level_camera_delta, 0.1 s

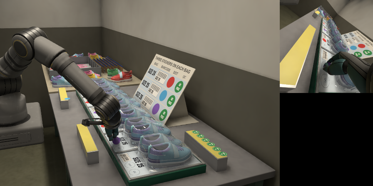R -95 485 926, 1 100 5, 12 -5 99, 0, tips 18 54 94, 9 83 105, 5 37 62. Base. Camera 505, 0 30 95, 100 -1 0

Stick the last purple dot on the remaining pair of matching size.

Rt500501498i500499500m500500500 B500500500
